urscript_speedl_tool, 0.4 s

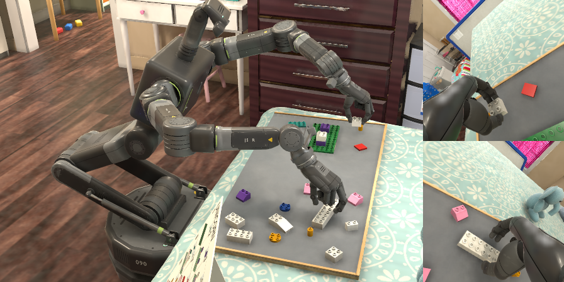R 273 946 1290, 1 100 0, 85 -1 -53, 47, tips 15 16 125, 24 78 126, 6 78 126, -10 40 66, -21 39 60. L 456 922 1740, 1 100 0, -96 1 27, 25, tips 16 -27 124, 23 -67 125, 6 -67 125, -10 -40 61, -21 -40 55. Base. Camera 1000, -3 49 87, 100 5 0

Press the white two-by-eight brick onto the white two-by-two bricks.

speedl(in_tool([0.000, 0.000, 0.000, 0.00, 0.00, 0.00]), a=5) # right
rq_move(130) # right
set_thumb([0.000, 0.000, 0.000]) # right
set_index([0.000, 0.000, 0.000]) # right
set_middle([0.000, 0.000, 0.000]) # right
set_ring([0.000, 0.000, 0.000]) # right
set_little([0.000, 0.000, 0.000]) # right
speedl(in_tool([-0.016, 0.203, -0.004, -0.01, 0.01, 0.07]), a=5) # left
rq_move(228) # left
set_thumb([0.000, 0.000, 0.000]) # left
set_index([0.000, 0.000, 0.000]) # left
set_middle([0.000, 0.000, 0.000]) # left
set_ring([0.000, -0.002, -0.007]) # left
set_little([-0.003, -0.003, -0.006]) # left
set_base([0.000, 0.000, 0.000])
